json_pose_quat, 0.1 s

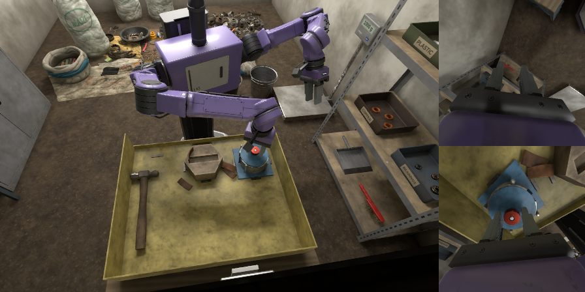R 515 11 97, 0 1 -100, -75 -66 0, 41. L 457 296 187, 42 5 -91, -91 6 -42, 35. Base. Camera 835 -302 756, -50 25 -83, 45 89 0
{"right": {"position": [0.515, 0.011, 0.097], "rotation": [0.002, -0.911, 0.413, 0.003], "gripper": 0.041}, "left": {"position": [0.457, 0.296, 0.187], "rotation": [0.174, -0.673, 0.707, -0.128], "gripper": 0.035}, "base": [0.000, 0.000, 0.000]}

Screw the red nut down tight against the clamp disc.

{"right": {"rotation": [0.002, -0.989, 0.146, -0.001], "gripper": 0.001}}
